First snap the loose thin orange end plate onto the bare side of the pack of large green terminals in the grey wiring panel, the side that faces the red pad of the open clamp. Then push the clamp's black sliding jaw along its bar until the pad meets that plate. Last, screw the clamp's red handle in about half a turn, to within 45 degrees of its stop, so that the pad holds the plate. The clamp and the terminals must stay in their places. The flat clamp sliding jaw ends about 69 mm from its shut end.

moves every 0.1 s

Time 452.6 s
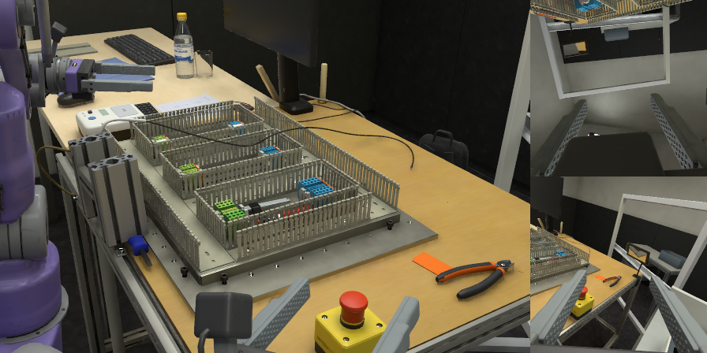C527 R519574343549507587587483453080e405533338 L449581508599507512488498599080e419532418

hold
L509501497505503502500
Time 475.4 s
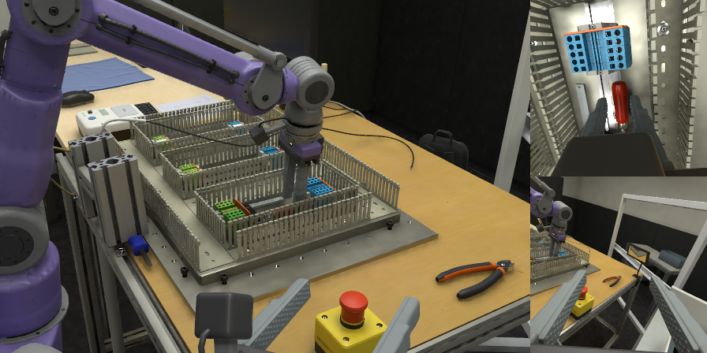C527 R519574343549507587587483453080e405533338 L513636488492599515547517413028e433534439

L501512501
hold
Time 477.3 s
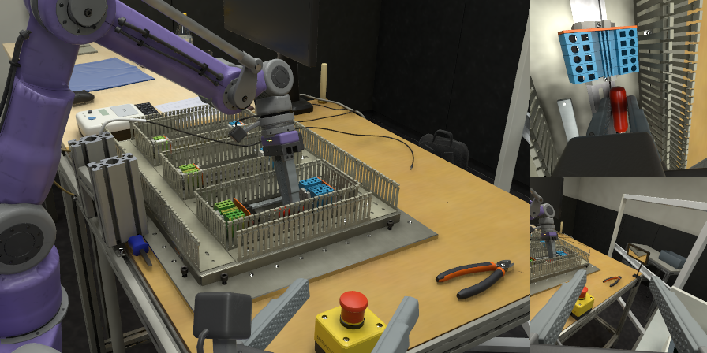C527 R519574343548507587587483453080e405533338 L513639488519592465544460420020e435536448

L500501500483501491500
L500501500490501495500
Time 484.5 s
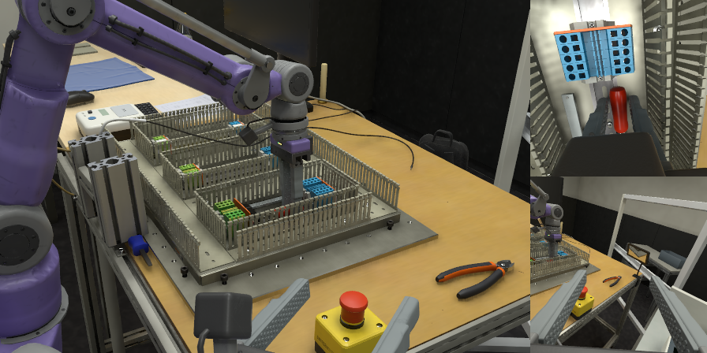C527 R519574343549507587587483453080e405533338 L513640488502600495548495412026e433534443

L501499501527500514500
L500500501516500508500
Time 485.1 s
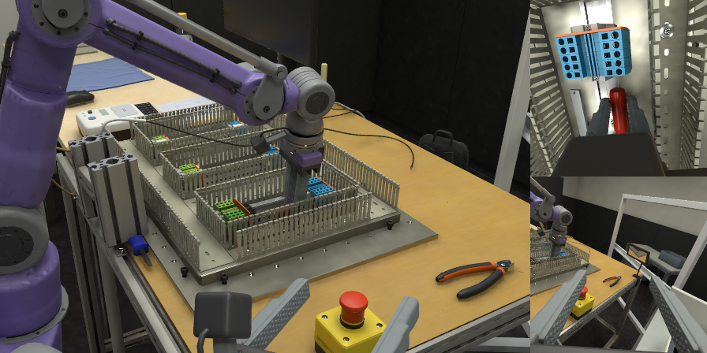C527 R519574343549507587587483453080e405533338 L513640488493599515547517413020e434534440

hold
hold
L500500500499500500494
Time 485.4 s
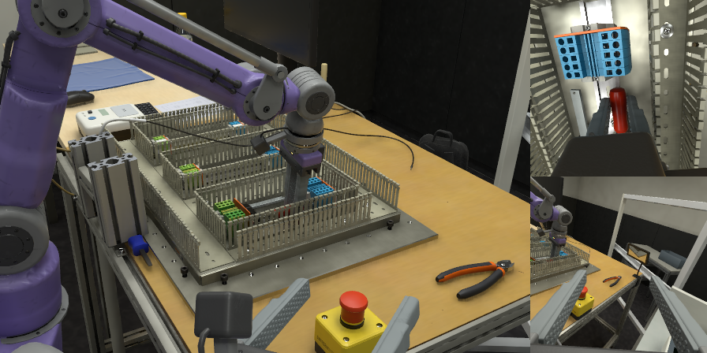C527 R519574343549507587587483453080e405533338 L513640488493599515547517413020e434534440

L500500499492500496500
L500500499483500492500
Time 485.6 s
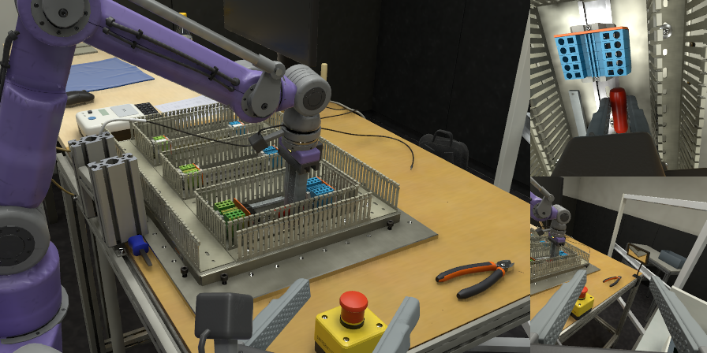C527 R519574343548507587587483453080e405533338 L513640488497600507548508412020e434534440

L500501499477500488500
L500500499474501486500
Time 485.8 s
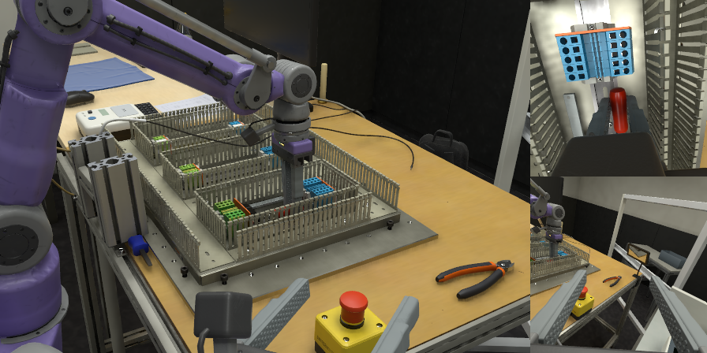C527 R519574343549507587587483453080e405533338 L513640488507599488548487413020e433534442

L500500499474501486500
L500500499475501487500
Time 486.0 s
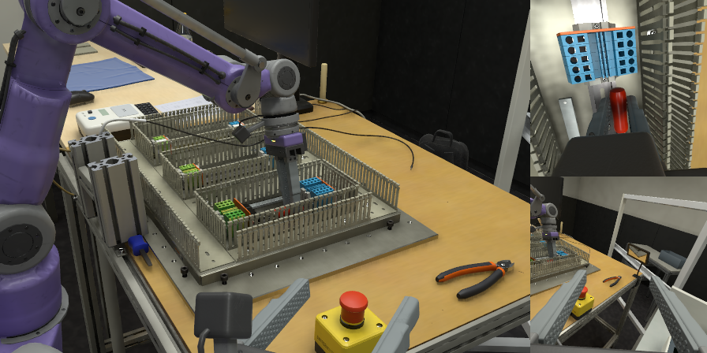C527 R519574343548507587587483453080e405533338 L513639488517594469545465418020e434535446

L500500499478501489500
L500500499483501491500
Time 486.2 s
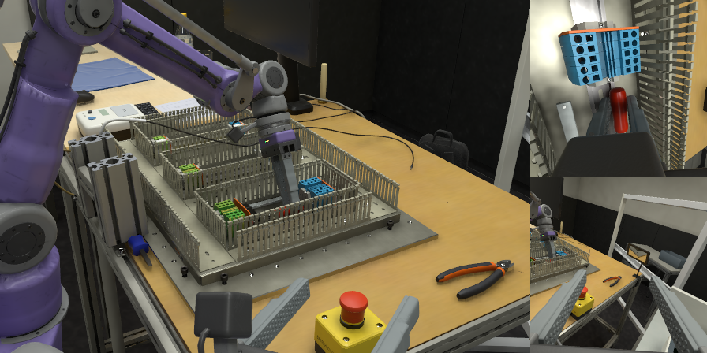C527 R519574343548507587587483453080e405533338 L513639488525586455541449425020e436537451

L500500499491500495500
L500501499497500499515
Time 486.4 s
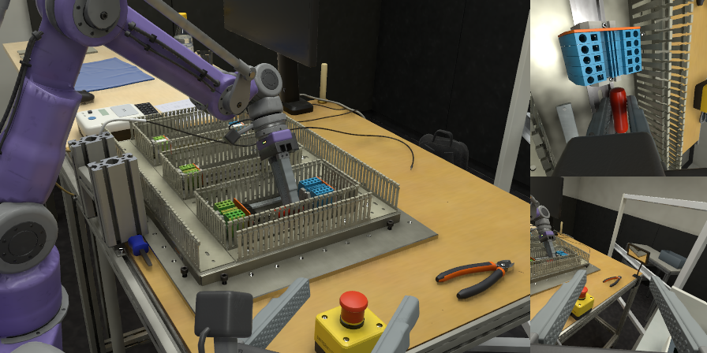C527 R519574343549507587587483453080e405533338 L513639488527583451540444427020e437538454

L500501499500500500506
hold
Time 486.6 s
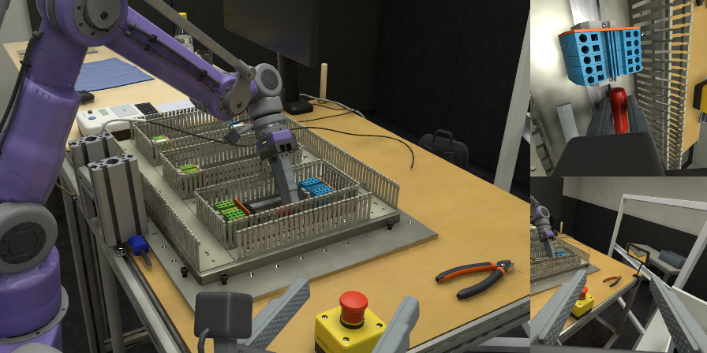C527 R519574343549507587587483453080e405533338 L513639488527583451540444427027e437538454

hold
L499502501
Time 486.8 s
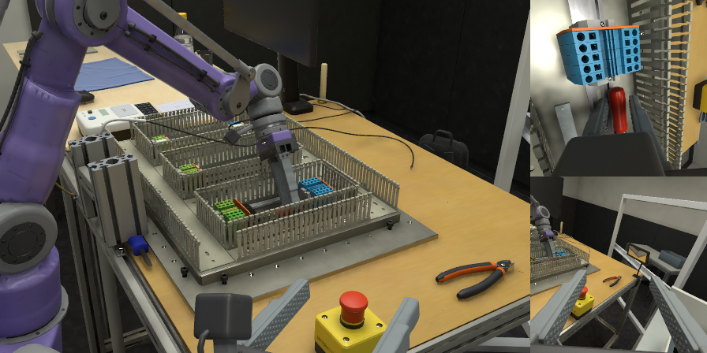C527 R519574343549507587587483453080e405533338 L513639488527583451540444427026e437538454

hold
hold
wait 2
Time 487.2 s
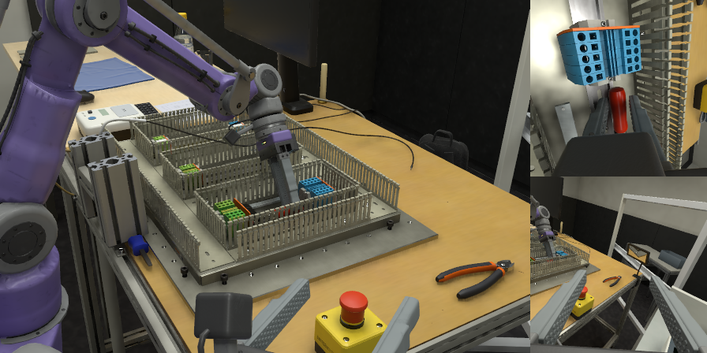C527 R519574343549507587587483453080e405533338 L513639488527583451540444427026e437538454

L499498502503500502500
L498494504507500504500
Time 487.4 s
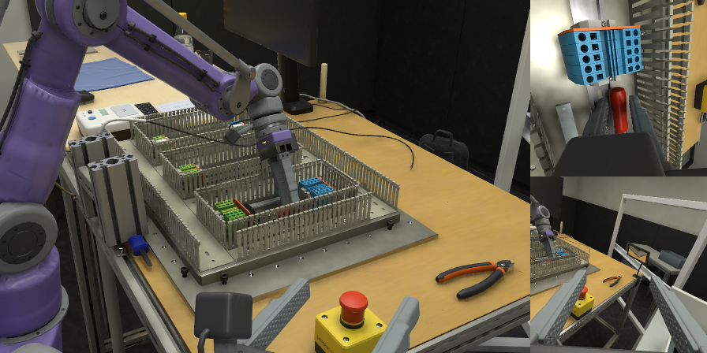C527 R519574343549507587587483453080e405533338 L513639488526584452540446426026e437537453

L497488505512500506500
L496480506514500508514
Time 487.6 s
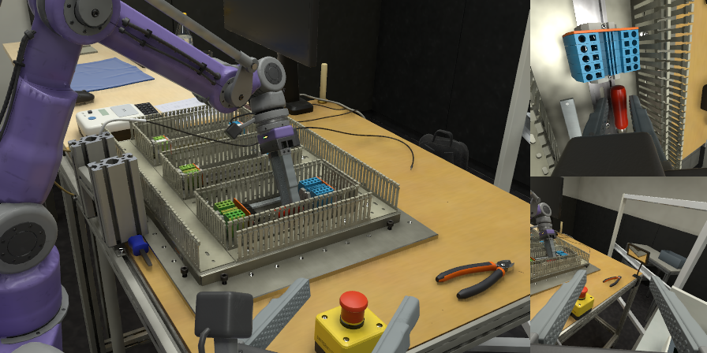C527 R519574343549507587587483453080e405533338 L513637489522589459542454422026e435536450

L493470504515500508500
L490463502516500508540
